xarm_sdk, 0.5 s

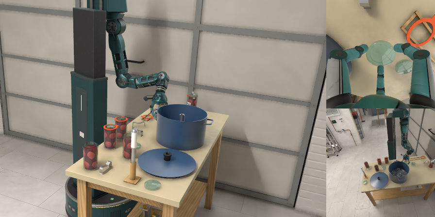R 177 -322 54, 1 0 -100, 86 51 1, 67, tips 0 -41 152, 37 21 152, -36 21 152. Base. Camera -1259 -1636 793, 70 63 -33, 68 -73 7
arm.set_servo_cartesian([177.0, -322.3, 54.2, 179.6, 0.4, 120.8])
arm.set_gripper_position(383)
arm.move_thumb(0.0, -40.9, 152.1)
arm.move_index(37.0, 21.4, 152.2)
arm.move_middle(-35.7, 20.6, 152.3)
base.move(0.0, 0.0, 0.0)

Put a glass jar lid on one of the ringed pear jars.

arm.set_servo_cartesian([48.4, -309.9, 107.6, 180.0, 0.3, 105.5])
arm.set_gripper_position(300)
arm.move_thumb(0.0, -32.7, 150.4)
arm.move_index(26.8, 15.9, 150.0)
arm.move_middle(-23.8, 13.9, 149.2)
base.move(0.1, 0.0, 0.0)
